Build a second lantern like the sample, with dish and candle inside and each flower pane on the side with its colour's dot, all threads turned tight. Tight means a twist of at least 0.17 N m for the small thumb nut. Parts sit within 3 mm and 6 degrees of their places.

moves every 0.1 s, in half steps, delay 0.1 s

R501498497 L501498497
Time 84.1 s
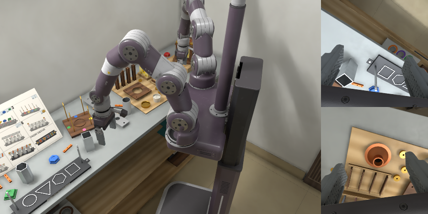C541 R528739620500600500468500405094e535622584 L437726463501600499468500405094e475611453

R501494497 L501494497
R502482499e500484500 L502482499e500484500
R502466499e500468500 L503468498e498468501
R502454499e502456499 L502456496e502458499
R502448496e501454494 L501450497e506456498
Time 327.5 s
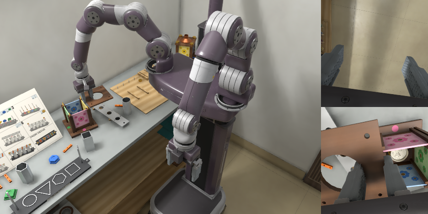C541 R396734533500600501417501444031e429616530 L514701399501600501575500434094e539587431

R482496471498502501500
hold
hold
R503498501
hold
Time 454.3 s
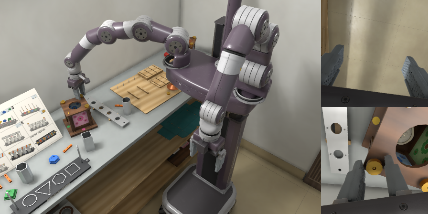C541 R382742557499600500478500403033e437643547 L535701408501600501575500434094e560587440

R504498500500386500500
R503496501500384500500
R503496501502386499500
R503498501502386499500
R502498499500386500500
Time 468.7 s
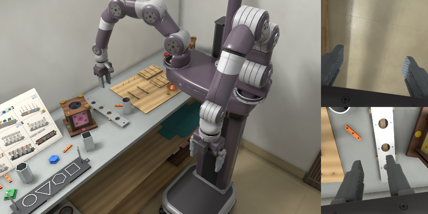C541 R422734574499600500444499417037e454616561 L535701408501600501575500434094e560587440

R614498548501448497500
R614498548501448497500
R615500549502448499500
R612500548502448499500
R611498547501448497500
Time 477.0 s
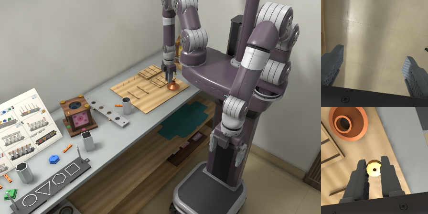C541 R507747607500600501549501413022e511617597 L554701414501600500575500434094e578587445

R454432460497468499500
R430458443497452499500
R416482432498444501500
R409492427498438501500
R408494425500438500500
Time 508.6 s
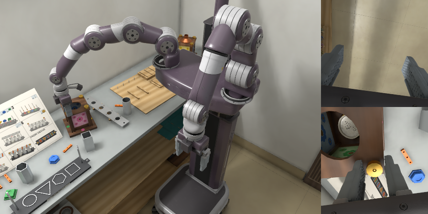C541 R373743522500600500573500431033e426639528 L522701409501600501575500434094e547587441

R504498500500386500500
R502498499500384500500
R502496499501386502500
R503496501501384502500
R503496501501384502500
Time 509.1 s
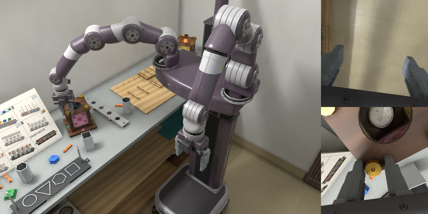C541 R373743522500600500594501534033e426639528 L522701409501600501575500434094e547587441

R503498501501386502500
R504498500500388500500
R504498500500394500500
R503498501500434500500
R503496501500478500500
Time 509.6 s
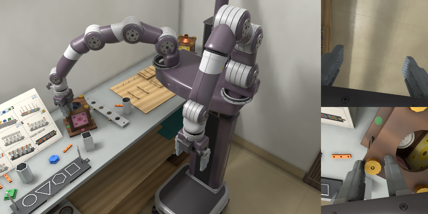C541 R373743522500600500519500598033e426640528 L522701409501600501575500434094e547587441

R502496499
hold
hold
hold
R503498501501510502467
R503498501501522502500
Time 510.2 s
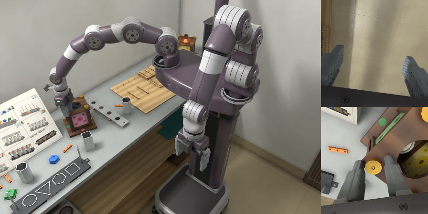C541 R373743522500600500517500599028e426639527 L522701409501600501575500434094e547587441

R505498502500530500500
R505500502500538500500
R505500502500554500500
R505500502499566498500
R505500502497572499500
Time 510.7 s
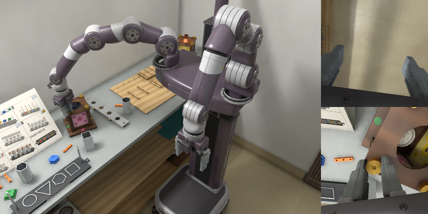C541 R373743522499600500554500584023e426639527 L522701409501600501575500434094e547587441

R505500502498576501500
R505500502500576500500
R505500502499574498500
R506500504499574498500
R506500504500574500500
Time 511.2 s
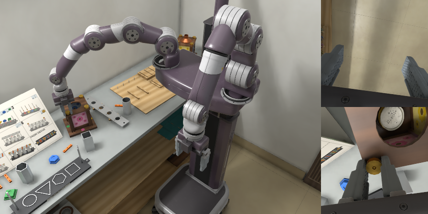C541 R373743522499600499596501529023e426639528 L522701409501600501575500434094e547587441

R506500504500574500500
R506500504499576498500
R506500504499576498500
R506500504502574499500
R506500504502576499500
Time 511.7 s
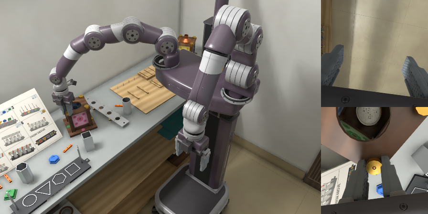C541 R373743522499600499591501459023e426639528 L522701409501600501575500434094e547587441

R506500504499574498500
R506500504499574498500
R506500504500574500500
R505500502500574500500
R504500500500576500500
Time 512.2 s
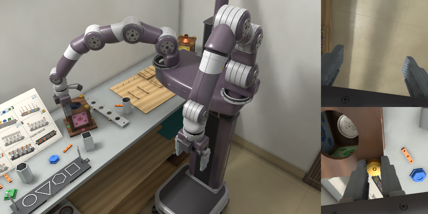C541 R373743522499600500542500409022e426639528 L522701409501600501575500434094e547587441

R504500500499576498500
R505500502499574498500
R504500503500574500500
R504500503500574500500
R503498501500574500500
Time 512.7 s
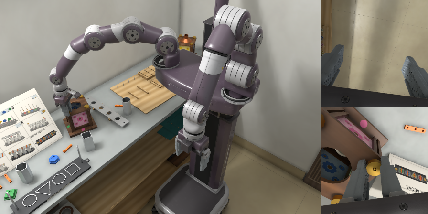C541 R373743522499600500472500404022e426640528 L522701409501600501575500434094e547587441

R503498501500574500500
R503498501498574501500
R505498502498572501500
R505498502500556500500
R503498501500500500500
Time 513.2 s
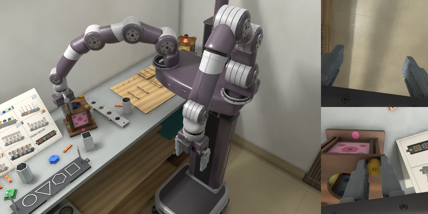C541 R373743522499600500418499443022e426639528 L522701409501600501575500434094e547587441

hold
hold
hold
hold
R504496500500500500500
R504498500500512500500
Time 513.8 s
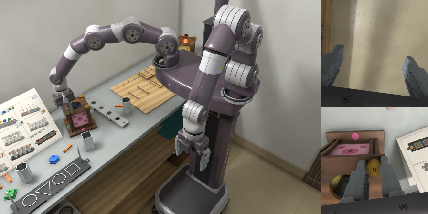C541 R373743522499600500420499440022e426639528 L522701409501600501575500434094e547587441

R504498500500524500500
R504498500500520500500
R504498500500510500500
hold
hold
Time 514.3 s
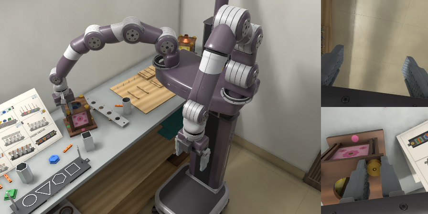C541 R373743522499600500414499449022e426639527 L522701409501600501575500434094e547587441

R504498500500502500515
hold
hold
hold
R500488500
R502472499
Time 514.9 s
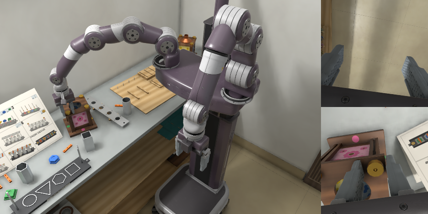C541 R373743522499600500414500450037e426639527 L522701409501600501575500434094e547587441

R516460510
R537454531500498500500
R560462551500494500500
R580480566500492500500
R589492575500492500500
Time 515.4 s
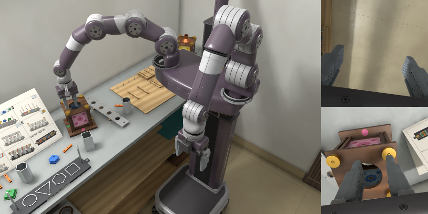C541 R383734530499600500415499447037e431623533 L522701409501600501575500434094e547587441

R590496577499492498500
R592498576501492497500
R592500576502492499500
R593500577502492499500
R593498577501492497500
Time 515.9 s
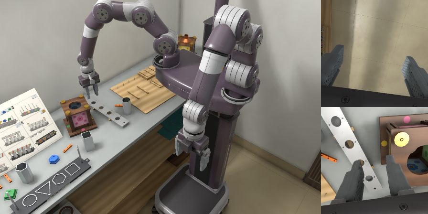C541 R407734551498600499419498441037e440614548 L522701409501600501575500434094e547587441

R592498576501492497500
R592498576502490499500
R592498576502490499500
R590498577502492499500
R590500577502492499500
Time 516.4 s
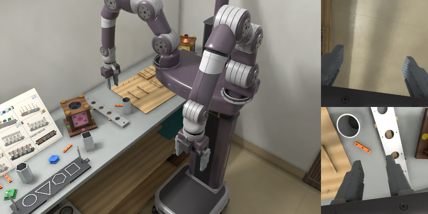C541 R431734572498600499424498435037e452610564 L522701409501600501575500434094e547587441

R590500577501492497500
R589500575501492497500
R592500576502492499500
R592500576502492499500
R592498576503492496500
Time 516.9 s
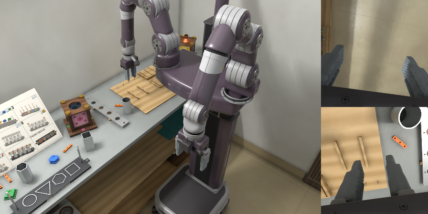C541 R456734593498600499430498429037e469609581 L522701410501600501575500434094e547587441

R587500569503492496500
R577500563502494499500
R562500555502494499500
R548500539
R529498524
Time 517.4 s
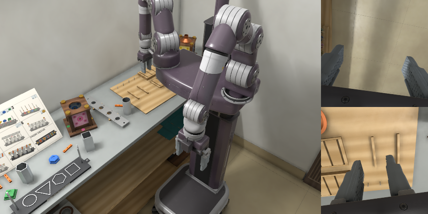C541 R476734610499600499434498425037e484610591 L523701410501600501575500434094e547587441

R513498509501498497500
hold
R500500500502500499500
hold
R502498499
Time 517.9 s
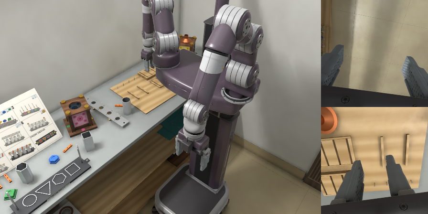C541 R478734612500600500435500424037e485611591 L523701410501600501575500434094e547587441

hold
B499501500
B493504500
B482511500
B469519500
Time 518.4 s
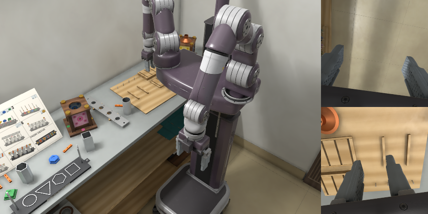C541 R481734613500600500435501424037e489610592 L525702410502600501575499434094e551587442

B459526500
B455529500
B454529500
B457527499
B465522499
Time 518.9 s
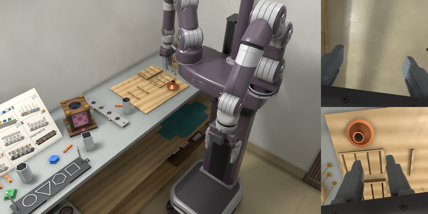C541 R511734622499600500435499424037e516610600 L555701419500600500575500434094e578587450

B476516500
B489507500
hold
hold
hold
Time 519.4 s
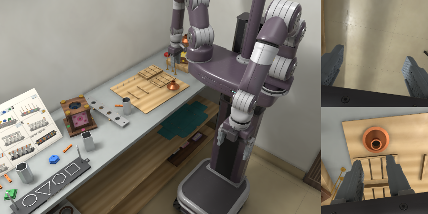C541 R517734623500600500435500424037e523610603 L561701421501600501575500434094e585587452

hold
hold
hold
hold
hold
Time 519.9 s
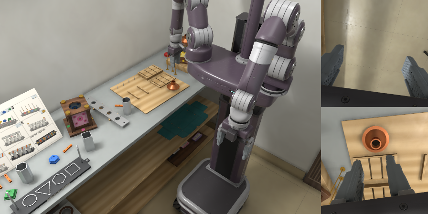C541 R517734624500600500435500424037e523610603 L561701421501600500575500434094e585587452

R499516498500500500509
R501536497
R503556496
R505570496
R503570496
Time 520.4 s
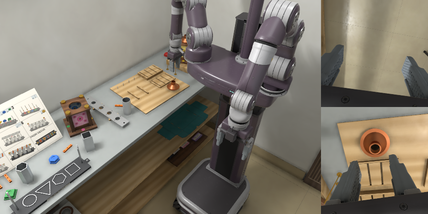C541 R517746623500600499435499424046e522621608 L561701421501600501575500434094e585587452

R503560496
R503544496
R501526497
R501512497
hold
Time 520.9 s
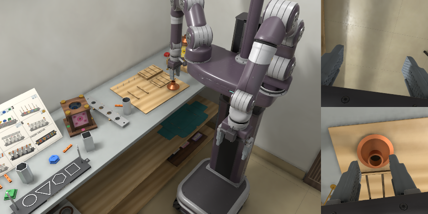C541 R517757623500600500435500424046e521632611 L561701421501600501575500434094e585587452

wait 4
R501498497
hold
hold
hold
R494516505
R487534511
R488540508
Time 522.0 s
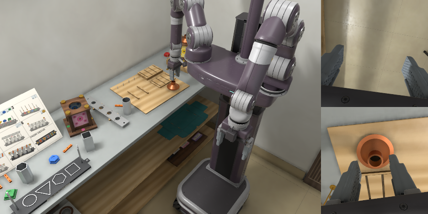C541 R516760623500600500435500424046e520636612 L561701421501600501575500434094e585587452

R493538503
R498532501
R502524499
R501512497
R501502497
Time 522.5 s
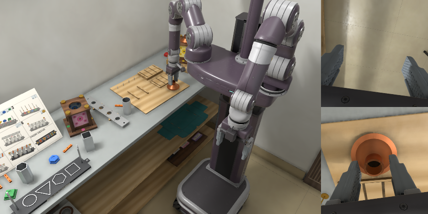C541 R515770624500600500434500424046e519644613 L561701421501600501575500434094e585587452

hold
hold
R502498499500500500460
R502498499500500500460
R502498499500500500469
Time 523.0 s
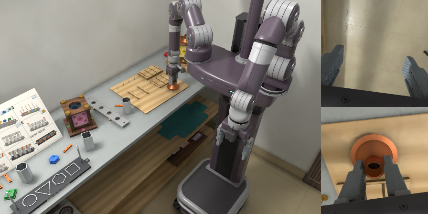C541 R515770624500600500435500424029e519644613 L561701421501600501575500434094e585587452

hold
R499496498
R499482498
R502462499
R502438499
R502416499
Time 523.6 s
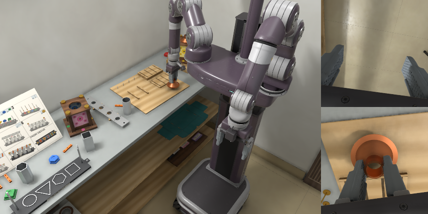C541 R515762625500600500435500424029e519636612 L561701421501600500575500434094e585587452

R501402497
R501396497
R501392497
R497398493
R474416475499504498500
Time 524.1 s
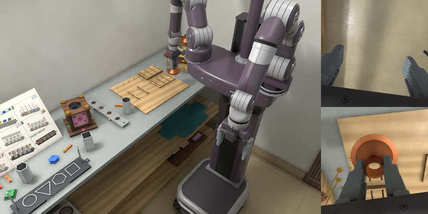C541 R514734624500600501435500424029e522610602 L561701421501600500575500434094e585587452

R450440451499506498500
R428468435498508501500
R416490423498508501500
R414500419498508501500
R415500421499510503500
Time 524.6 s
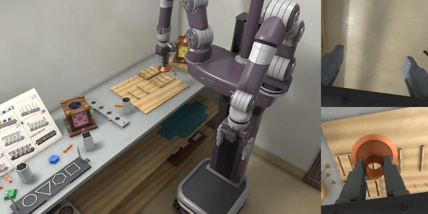C541 R495726606501600501429502429029e508602588 L561701421501600500575500434094e585587452

R417498420499510503500
R416498418496508502500
R414498419496508502500
R414500419499510503500
R414500419499510503500
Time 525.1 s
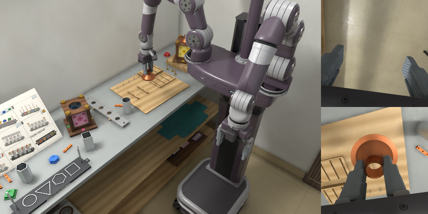C541 R471726585501600501423502436029e493603572 L561701421501600500575500434094e585587452

R414498419496510502500
R415498421496510502500
R417500420499508503500
R414498419499508503500
R415498421498510501500
